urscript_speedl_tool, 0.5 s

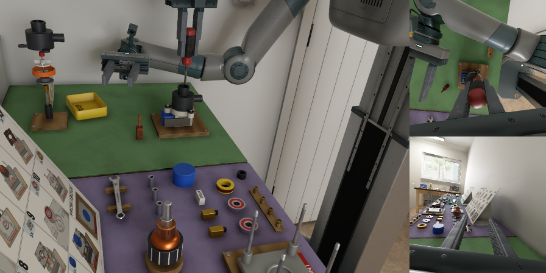R -185 330 851, 5 0 -100, -100 0 -5, 50. L -20 274 971, 0 100 0, 86 0 52, 29. Base. Camera 484, 5 48 88, 100 -10 0

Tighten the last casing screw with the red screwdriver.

speedl(in_tool([0.000, 0.000, 0.000, 0.00, 0.00, 0.00]), a=5) # right
rq_move(155) # right
speedl(in_tool([0.004, -0.003, 0.000, -0.01, 0.00, 2.15]), a=5) # left
rq_move(255) # left
set_base([0.000, 0.000, 0.000])
